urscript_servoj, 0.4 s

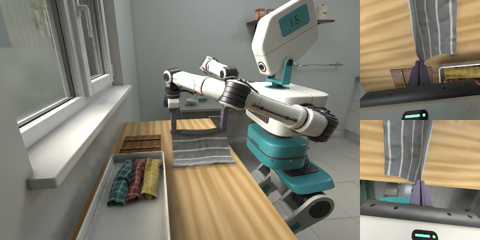R joints 123 19 -90 117 -57 93 96, 280 -57 128, 0 -14 -99, 2 -99 14, 2. L joints 111 -1 -99 55 -63 89 -124, 525 -55 127, 0 -14 -99, -1 99 -14, 2. Torso joints 213. Base. Camera 561 803 485, -7 -94 -34, -100 8 -1
servoj([2.1383, 0.3275, -1.5722, 2.0506, -0.9871, 1.6223, 1.6821]) # right
rq_move(250) # right
servoj([1.9434, -0.0195, -1.7193, 0.9517, -1.0983, 1.5496, -2.1637]) # left
rq_move(251) # left
set_torso([0.213])
set_base([0.000, 0.000, 0.0000])

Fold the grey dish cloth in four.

servoj([2.1181, 0.3548, -1.6002, 2.0976, -1.0199, 1.6131, 1.6827]) # right
rq_move(255) # right
servoj([1.9155, -0.0298, -1.7218, 0.9659, -1.1127, 1.4991, -2.1443]) # left
rq_move(255) # left
set_base([0.000, 0.000, 0.0002])
